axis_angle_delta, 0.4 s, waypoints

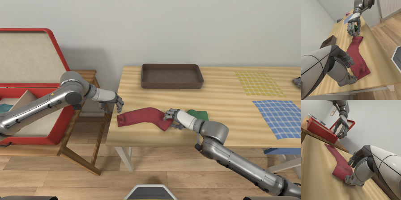R 475 -102 870, 34 42 -84, 53 65 54, 35, tips 14 25 134, 25 76 135, 6 77 135, -12 78 131. L 507 192 929, 0 0 -100, -27 96 0, 36, tips 14 -24 134, 25 -77 136, 6 -77 135, -12 -77 131. Base. Head 0 50. Camera 131 0 1468, 64 0 -77, 0 -100 0

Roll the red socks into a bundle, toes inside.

right position: 0.1 0.1 -1.9; rotation: -0.01 0.03 -1.00 1.5; gripper: 3.5; thumb: -0.1 0.0 0.0; index: 0.0 0.0 0.0; middle: 0.0 0.1 0.0; ring: 0.0 0.0 0.0
left position: 0.0 0.0 0.0; gripper: 3.6; thumb: 0.0 0.1 -0.1; index: 0.0 0.0 0.0; middle: 0.0 0.0 0.0; ring: 0.0 0.0 0.0
base: 0.0 0.0 0.0
